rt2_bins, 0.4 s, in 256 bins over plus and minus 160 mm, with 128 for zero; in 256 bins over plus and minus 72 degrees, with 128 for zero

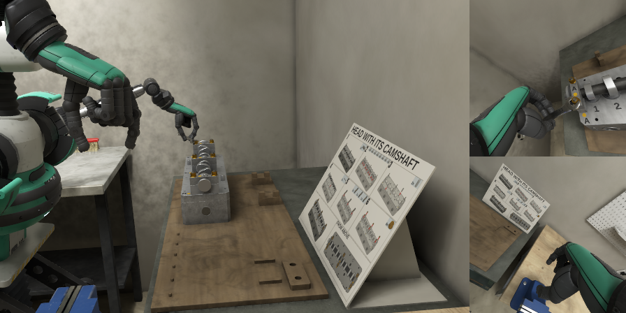R 348 -347 1215, 0 0 -100, 100 1 0, 30, tips 15 16 125, 15 78 126, 6 44 74, -10 40 66, -22 39 59. L 404 624 1007, 5 2 -100, -91 -40 -5, 8, tips 14 -35 124, 24 -57 124, 5 -58 124, -10 -43 56, -22 -42 51. Base. Camera 492 -945 1341, 5 97 -26, 100 -6 -5

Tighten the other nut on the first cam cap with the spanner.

0 128 128 128 128 128 128 174 128 128 128 128 128 128 128 128 128 128 128 128 128 128 128 126 133 128 128 128 127 254 128 128 128 128 128 128 128 128 128 128 128 128 128 128 128 128 128 128
